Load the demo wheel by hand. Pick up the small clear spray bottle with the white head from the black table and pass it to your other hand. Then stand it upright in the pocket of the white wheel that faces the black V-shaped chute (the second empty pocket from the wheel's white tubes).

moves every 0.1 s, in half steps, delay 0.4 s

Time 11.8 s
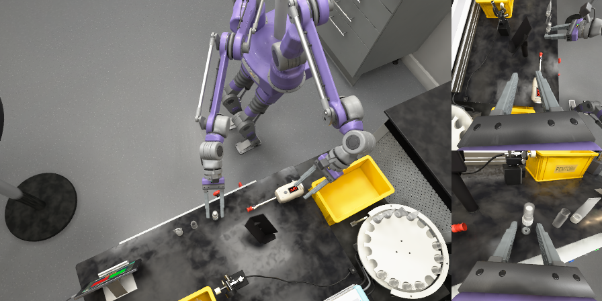C566 R496800312505550414400500494036e513743465 L567753324448579467445500584038e567675438

hold
R500500500500500500493
hold
hold
hold
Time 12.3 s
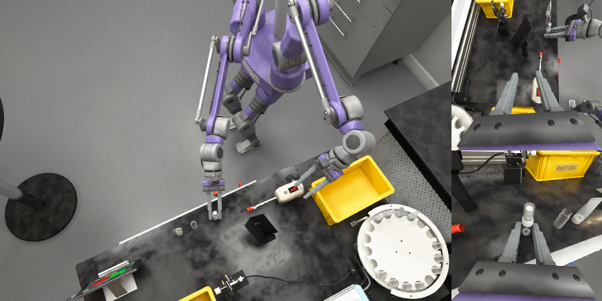C566 R496801311505550414400500494024e513747464 L567753324448579467445500584038e567675438

R506482500498500500493
R518466502498498500504
R546458505500490500500
R574458507500480500500
R594458508500476500500
R602460510500474500500
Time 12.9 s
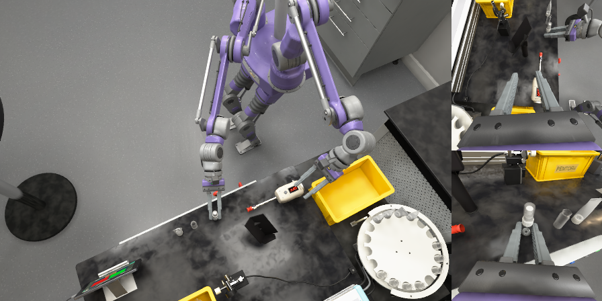C566 R497799311505550413400500494021e513745465 L567753324448579467445500584038e567675438

R606462510500472500500
R606462510500472498500
R604460512500472498500
R604460512500472500500
R604462512500472500500
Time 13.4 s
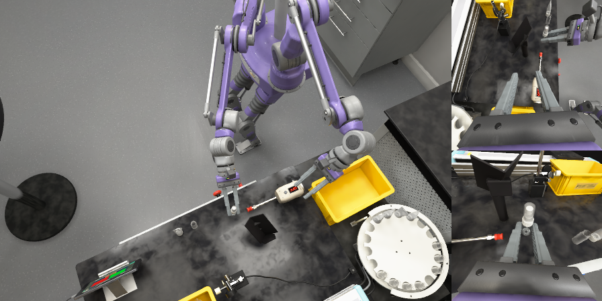C566 R516788313519550415402500478021e517733466 L567753324448579467445500584038e567675438

R602464512500474500500
R590466510500476500500
R574472509500480500500
R556480507500484498500
R540486505500490498500
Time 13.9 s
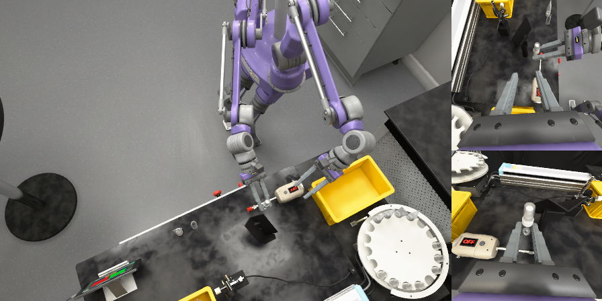C566 R544778316540550423411500454021e524729466 L567753324448579467445500584038e567675438

R520492504500494500500
hold
R500500500
hold
L498502498500500500497
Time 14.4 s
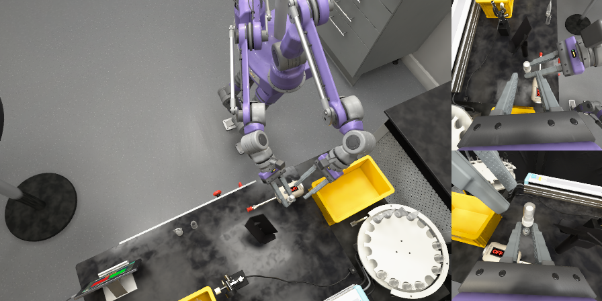C566 R563771318552550431420500440021e529731465 L567753324448579467445500584038e567675438

L492512494
L482524488
L478534484
L478536482498498500496
L480530486
L486522492500500500500
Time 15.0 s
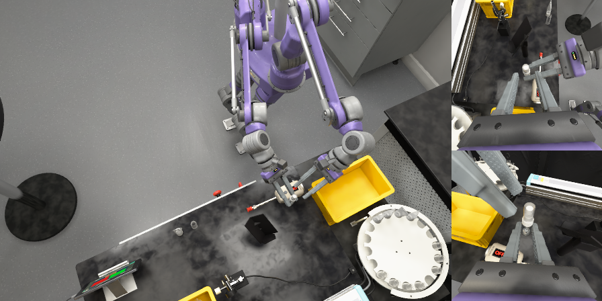C566 R564771318552550431420500440021e530731465 L566754323448579467445500584035e567675438

L492512496
hold
hold
L500500500500500500493
hold
